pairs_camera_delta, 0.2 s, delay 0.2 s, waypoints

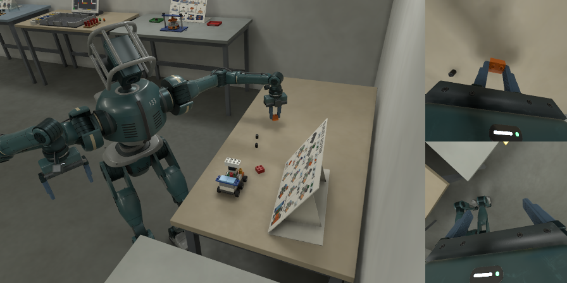R -445 141 1057, 7 81 58, -81 38 -44, 110. L 327 -135 1764, 7 82 57, 98 -16 10, 30. Base. Camera 996, -7 -81 -58

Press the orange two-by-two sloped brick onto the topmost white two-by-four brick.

R: position x=+0 y=+0 z=+0 | L: position x=-20 y=+15 z=-33 rotation rx=+1.1 ry=+14.4 rz=+10.2 grip=-30 | base forward=+0 left=+0 turn_left=+0.0
